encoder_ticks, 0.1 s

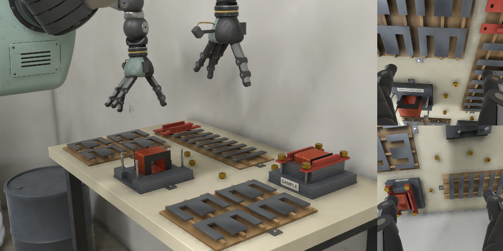R joints 122 23 -117 101 -71 26 75, 529 -119 260, 0 0 -100, 0 100 0, 126, tips 0 -76 145, 23 103 129, 0 74 147, -23 103 129. L joints 109 49 -120 116 -67 9 -27, 465 231 137, -3 -10 -99, 100 -3 -3, 126, tips 0 76 145, 23 -103 129, 0 -74 147, -23 -103 129. Torso joints 810. Base. Camera -221 -1081 470, 53 81 -27, 83 -55 -3
3439,2315,712,3201,1240,2344,2902,126,0,-76,145,23,103,129,0,74,147,-23,103,129,3291,2603,685,3367,1290,2146,1745,126,0,76,145,23,-103,129,0,-74,147,-23,-103,129,810,0,0,2048

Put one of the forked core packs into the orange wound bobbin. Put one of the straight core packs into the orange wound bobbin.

3439,2315,712,3201,1240,2345,2902,126,0,-75,145,23,103,129,0,74,147,-23,103,129,3319,2585,652,3364,1292,2146,1769,126,0,76,145,23,-103,129,0,-74,147,-23,-103,129,810,0,0,2048
